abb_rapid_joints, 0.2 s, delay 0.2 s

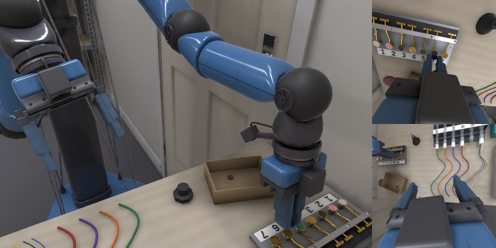R joints -12 20 130 0 -112 12, 557 -114 203, 59 13 -79, 4 -99 -13, 94. L joints -6 60 32 0 -85 -1, 758 145 61, 13 -2 -99, -13 -99 0, 14. Torso joints 590. Camera 916 -186 443, -70 50 -52, 58 81 0
T_ROB_R: MoveAbsJ [-12.0,20.0,129.5,0.1,-112.0,11.9], vmax, fine, tool0;
T_ROB_R: g_MoveTo 94.0;
T_ROB_L: MoveAbsJ [-5.9,60.2,32.3,0.2,-84.9,-1.4], vmax, fine, tool0;
T_ROB_L: g_MoveTo 14.1;
Set_torso [589.8];

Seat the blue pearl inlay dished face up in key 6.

T_ROB_L: MoveAbsJ [-5.9,61.5,27.4,0.2,-81.2,-1.3], vmax, fine, tool0;
T_ROB_L: g_MoveTo 11.0;
